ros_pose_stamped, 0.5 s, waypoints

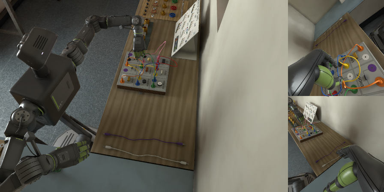R 322 -278 378, -31 38 -87, 77 64 1, 96, tips 15 -12 123, 21 106 124, 4 106 125, -13 107 122, -28 104 102. L 319 490 180, 7 2 -100, -32 95 0, 14, tips 15 -26 125, 16 -67 125, 6 -43 74, -10 -40 66, -21 -40 59. Base. Camera 698 -531 1247, -18 56 -81, 94 33 2
right_pose: {position: {x: 0.3219, y: -0.2778, z: 0.3783}, orientation: {x: -0.410, y: -0.875, z: -0.111, w: 0.230}}
right_gripper: {position: 0.0960}
right_thumb: {thumb_x: 0.0150, thumb_y: -0.0121, thumb_z: 0.1231}
right_index: {index_x: 0.0211, index_y: 0.1057, index_z: 0.1242}
right_middle: {middle_x: 0.0040, middle_y: 0.1063, middle_z: 0.1253}
right_ring: {ring_x: -0.0125, ring_y: 0.1067, ring_z: 0.1216}
right_little: {little_x: -0.0281, little_y: 0.1044, little_z: 0.1022}
left_pose: {position: {x: 0.3192, y: 0.4900, z: 0.1805}, orientation: {x: -0.162, y: 0.986, z: 0.005, w: 0.038}}
left_gripper: {position: 0.0139}
left_thumb: {thumb_x: 0.0151, thumb_y: -0.0264, thumb_z: 0.1245}
left_index: {index_x: 0.0156, index_y: -0.0674, index_z: 0.1252}
left_middle: {middle_x: 0.0065, middle_y: -0.0432, middle_z: 0.0741}
left_ring: {ring_x: -0.0098, ring_y: -0.0402, ring_z: 0.0658}
left_little: {little_x: -0.0213, little_y: -0.0396, little_z: 0.0592}
base: {forward: 0.0000, left: 0.0000, turn_left: 0.000}

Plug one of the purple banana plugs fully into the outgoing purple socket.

right_pose: {position: {x: 0.3221, y: -0.2783, z: 0.3780}, orientation: {x: -0.410, y: -0.875, z: -0.111, w: 0.231}}
right_thumb: {thumb_x: 0.0149, thumb_y: -0.0120, thumb_z: 0.1231}
right_index: {index_x: 0.0211, index_y: 0.1056, index_z: 0.1243}
left_pose: {position: {x: 0.3259, y: 0.3698, z: 0.1836}, orientation: {x: -0.149, y: 0.987, z: -0.012, w: -0.064}}
left_gripper: {position: 0.0136}
left_thumb: {thumb_x: 0.0153, thumb_y: -0.0262, thumb_z: 0.1243}
left_index: {index_x: 0.0153, index_y: -0.0677, index_z: 0.1254}
left_middle: {middle_x: 0.0062, middle_y: -0.0426, middle_z: 0.0741}
left_ring: {ring_x: -0.0099, ring_y: -0.0405, ring_z: 0.0657}
left_little: {little_x: -0.0212, little_y: -0.0391, little_z: 0.0596}
base: {forward: -0.0001, left: 0.0002, turn_left: 0.000}
